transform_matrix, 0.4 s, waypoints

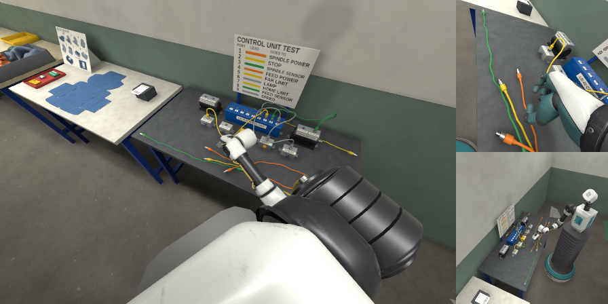R 452 -276 71, 3 21 -98, 99 -16 0, 15, tips 17 26 107, 17 69 108, 6 44 74, -10 40 66, -21 40 60. Base. Head -33 55. Camera 52 -43 730, 48 -31 -82, -54 -84 0
matrix: 0.160 0.987 0.029 0.452 0.964 -0.162 0.208 -0.276 0.210 -0.005 -0.978 0.071; gripper: 0.015; thumb: 0.017 0.026 0.107; index: 0.017 0.069 0.108; middle: 0.006 0.044 0.074; ring: -0.010 0.040 0.066; little: -0.021 0.040 0.060
base: 0.000 0.000 0.000
head: -0.576 0.959

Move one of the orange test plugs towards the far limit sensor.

matrix: 0.161 0.987 0.026 0.456 0.965 -0.162 0.208 -0.276 0.209 -0.009 -0.978 0.069; gripper: 0.011; thumb: 0.017 0.029 0.105; index: 0.017 0.065 0.107; ring: -0.010 0.039 0.066; little: -0.021 0.039 0.060
base: -0.016 0.003 0.000
